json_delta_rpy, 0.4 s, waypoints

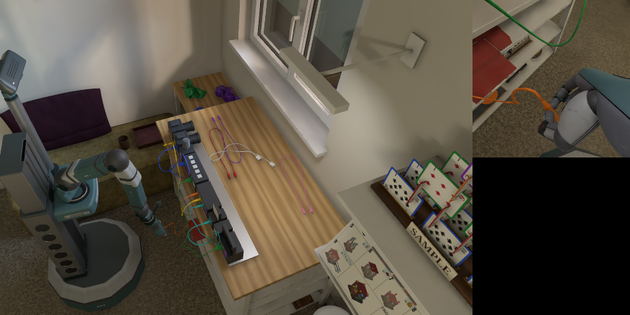R 435 -149 580, 18 46 -87, 28 -87 -41, 0, tips 19 37 106, 19 56 108, 7 45 63. Base. Camera 457 -1234 2351, 21 63 -75, 96 -28 4

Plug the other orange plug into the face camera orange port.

{"arm": {"position": {"x": 0.8, "y": 0.5, "z": 37.6}, "rotation": {"roll": 0.1, "pitch": 0.0, "yaw": 0.0}, "thumb": {"thumb_x": 0.0, "thumb_y": 13.0, "thumb_z": -6.0}, "index": {"index_x": 3.0, "index_y": -15.0, "index_z": -10.0}, "middle": {"middle_x": 0.0, "middle_y": -0.8, "middle_z": 0.3}}, "base": {"forward": -0.2, "left": 0.0, "turn_left": 0.0}}
